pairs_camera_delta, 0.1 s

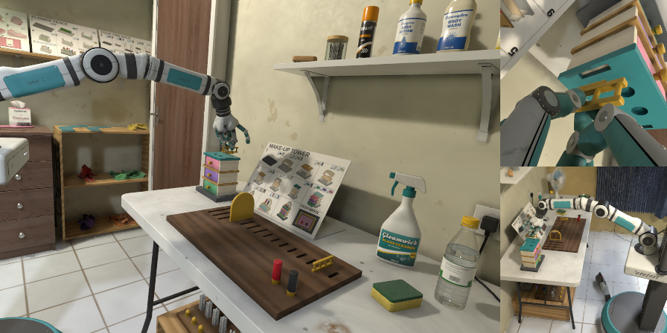R -85 -87 1245, 13 83 54, -62 -36 69, 8, tips 0 -11 147, -20 7 93, 7 10 148, -8 10 148, -76 -25 147. Base. Camera 1153, 10 -97 -20

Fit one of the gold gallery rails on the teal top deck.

position x=-1 y=+2 z=+0 rotation rx=-0.8 ry=+0.6 rz=-0.6 grip=-8 thumb thumb_x=+0 thumb_y=+4 thumb_z=-2 index index_x=+0 index_y=+0 index_z=+1 middle middle_x=-2 middle_y=-3 middle_z=-2 ring ring_x=+2 ring_y=-3 ring_z=-1 little little_x=+1 little_y=+1 little_z=+0
